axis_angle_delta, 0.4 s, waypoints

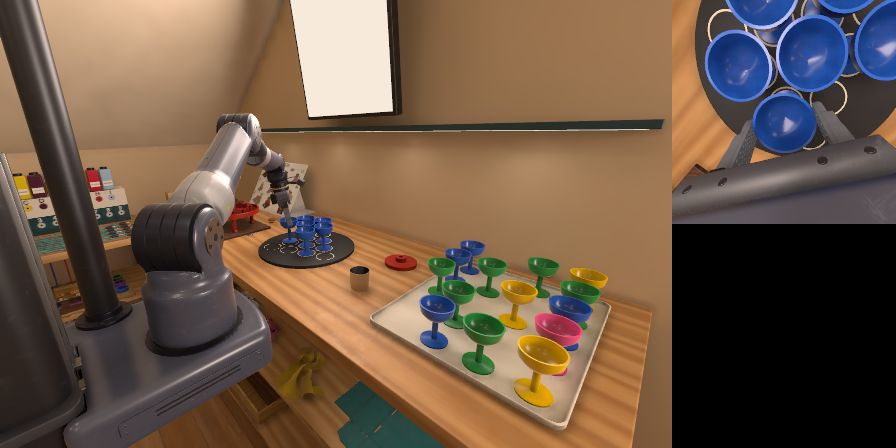R 558 434 106, 15 -10 -98, -51 -86 1, 70. Base. Camera -67 -523 445, 64 70 -30, 73 -68 -2

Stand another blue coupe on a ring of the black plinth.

position: 0.0 -0.1 -0.7; rotation: 0.53 -0.40 0.75 0.7; gripper: 8.3
base: 0.0 0.0 0.0
